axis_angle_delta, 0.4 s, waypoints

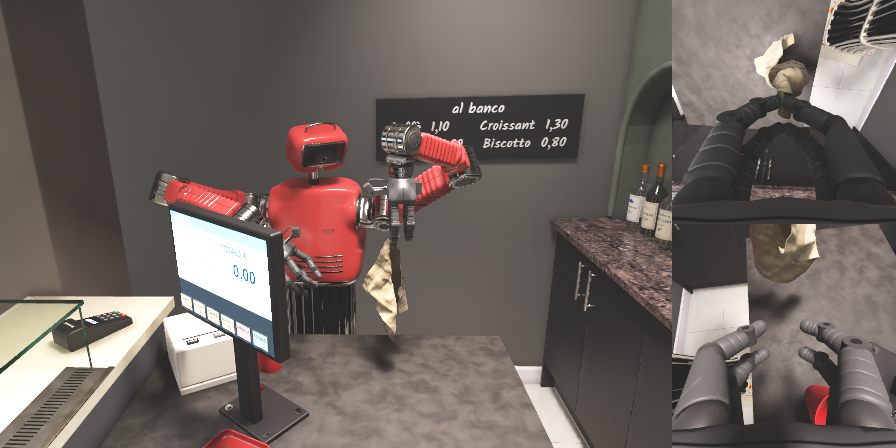R 499 84 212, 0 71 -71, 100 0 0, 36, tips 18 -26 147, 18 26 146, -18 26 146, -18 -26 146. L 497 317 352, -1 1 -100, -98 -17 0, 0, tips 18 5 147, 18 -10 147, -18 -5 148, -18 6 148. Camera 1668 372 755, -94 -17 -30, -17 98 -3

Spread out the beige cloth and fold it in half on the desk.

right position: 0.1 -0.1 -0.1; rotation: -0.53 -0.84 -0.07 0.5; gripper: 3.6; thumb: 0.0 0.0 0.0; index: 0.0 0.0 0.1; middle: 0.0 0.0 0.1; ring: 0.0 0.0 0.1
left position: 0.0 0.1 0.0; gripper: 0.1; thumb: 0.0 -1.1 -0.5; index: 0.0 1.5 -0.6; middle: 0.0 1.6 -0.8; ring: 0.0 -1.6 -0.8
